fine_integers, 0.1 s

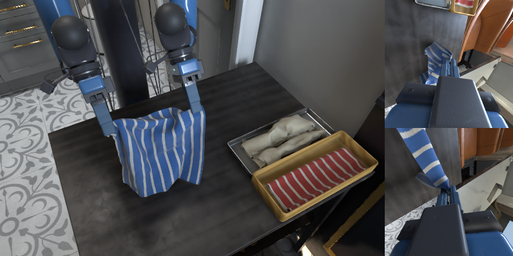R 519 -207 265, 61 1 -79, 79 0 61, 10. L 533 15 244, 58 -1 -81, 81 -8 58, 3. Base. Camera 1011 -237 790, -58 30 -76, 46 89 -1
51932,-20682,26521,18414,18482,6382,955,53332,1545,24390,19483,17968,6162,257,0,0,0

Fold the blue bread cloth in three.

52493,-19371,28228,18077,18204,6646,864,53306,3582,26930,18651,17935,6595,462,1,3,2
